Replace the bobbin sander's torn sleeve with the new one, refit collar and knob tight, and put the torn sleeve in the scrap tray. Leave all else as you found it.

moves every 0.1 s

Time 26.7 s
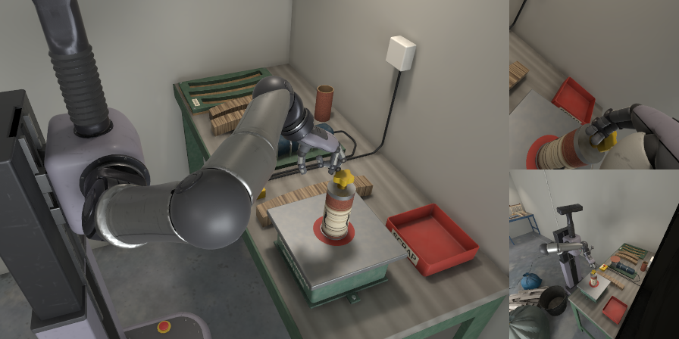C540 R530635406500600500600500506043t513511604i520568605m507564605r492534555e485587332

R506500465500508500500
R516502471499507501500m498502501
R523502485499507501500i499503500m499503500
R527502499499507501500i499506500m500503500
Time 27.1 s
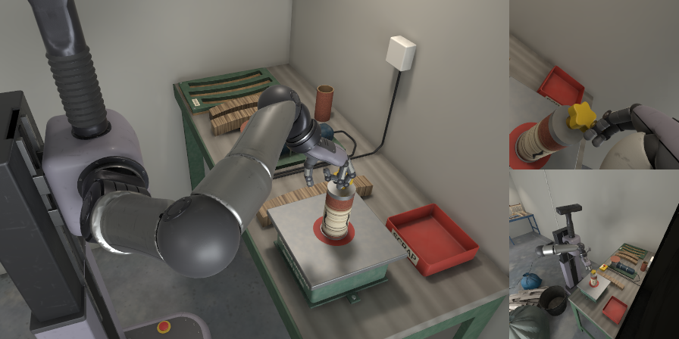C540 R534634397500600500600500498040t513511604i519560604m505565605r492534555e483590326

R525502515499507500500i500509501
R521501529500507500500i501512501
R512501539500506500500i502513501
R500501545500505500500i504506500
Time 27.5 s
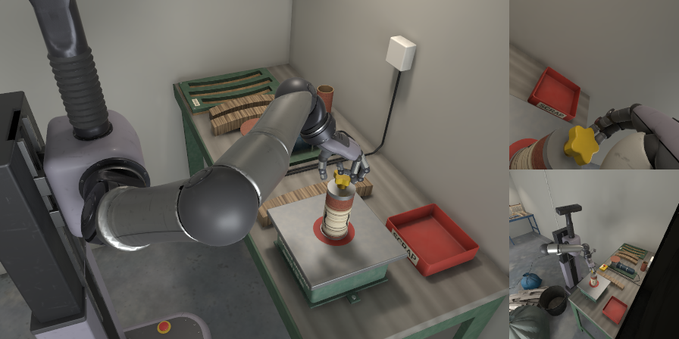C540 R541635404500600500600500490049t513511604i519573605m504570605r492534555e487586334

R488500536499506500500
R479499523500506500500i501496500m501495500
R475499506500506500500i500494500m501493500
R474499493500506500500m500492500
